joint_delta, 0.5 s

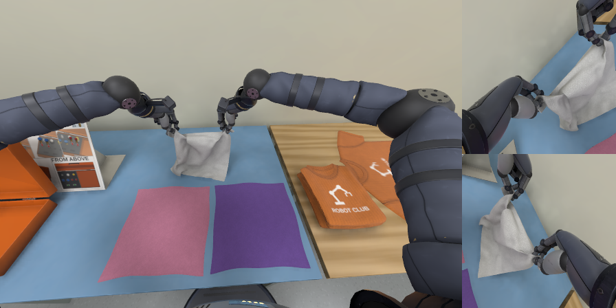R joints 101 27 -96 90 83 -56 28, 601 -14 181, 0 0 -100, 77 64 0, 0, tips 17 45 122, 25 54 125, 7 56 124, -11 43 56, -22 42 51. L joints 105 50 -100 103 75 -62 45, 594 194 180, -1 0 -100, -97 23 1, 0, tips 19 -56 118, 27 -61 127, 5 -41 118, -10 -43 56, -22 -41 51. Torso joints 623. Base. Head -3 46. Camera 131 -4 536, 70 -4 -72, -5 -100 0

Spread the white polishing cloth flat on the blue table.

R474583513500527507402500t505537477i495480490m497481489r500500500l501500500 L476395508457464491573501t502478483i492528488m500505497r499500499l500500500 B500500500
